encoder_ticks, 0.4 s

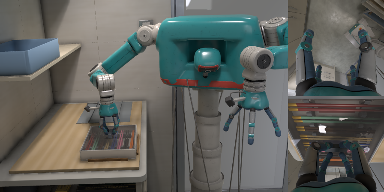R joints 5 54 -18 122 -126 98 62, 317 -366 865, 1 3 -100, -91 41 0, 27, tips 0 -20 122, 20 0 123, 0 21 123, -20 0 123. L joints 74 47 -66 89 -95 90 -34, 504 204 1010, 0 0 -100, 0 -100 0, 126, tips 0 73 123, 73 0 123, 0 -73 123, -73 0 123. Torso joints 520. Base. Camera 1394 208 1387, -89 -34 -29, -35 94 -4
2104,2662,1845,3437,616,3158,2756,27,0,-20,122,20,0,123,0,21,123,-20,0,123,2889,2587,1294,3064,968,3077,1658,126,0,73,123,73,0,123,0,-73,123,-73,0,123,520,0,0,2048

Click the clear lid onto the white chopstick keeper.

2155,2743,1847,3498,715,3182,2830,39,0,-26,123,26,0,123,0,26,123,-26,0,123,2889,2587,1294,3064,968,3077,1657,126,0,73,123,73,0,123,0,-73,123,-73,0,123,520,0,0,2048
